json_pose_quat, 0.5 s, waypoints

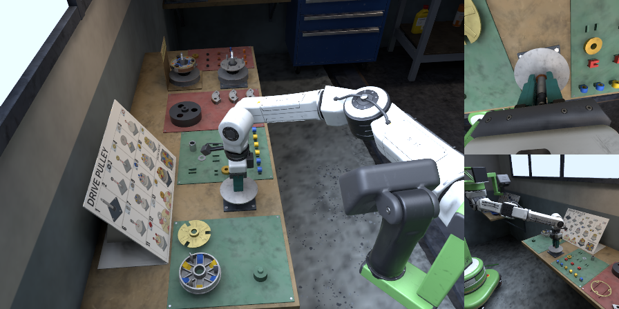R 947 -8 67, 0 0 -100, 75 -66 0, 22. Base. Camera 376 523 914, 54 -49 -68, -70 -72 -4
{"arm": {"position": [0.947, -0.008, 0.067], "rotation": [0.000, -0.912, -0.409, -0.002], "gripper": 0.022}, "base": [0.000, 0.000, 0.000]}

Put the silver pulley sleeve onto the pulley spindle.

{"arm": {"position": [0.946, -0.007, 0.067], "gripper": 0.037}}
